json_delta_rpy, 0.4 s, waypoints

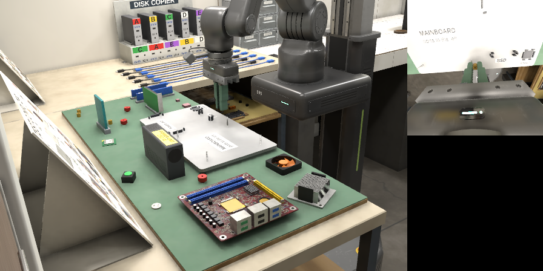R 400 64 86, 0 0 -100, 0 -100 0, 10. Base. Camera 966 997 483, -43 -80 -41, -87 50 -6

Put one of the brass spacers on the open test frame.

{"arm": {"position": {"x": -8.0, "y": 12.4, "z": -11.6}, "rotation": {"roll": 0.3, "pitch": 0.2, "yaw": 0.0}, "grip": 0.00}, "base": {"forward": 0.0, "left": 0.1, "turn_left": 0.0}}
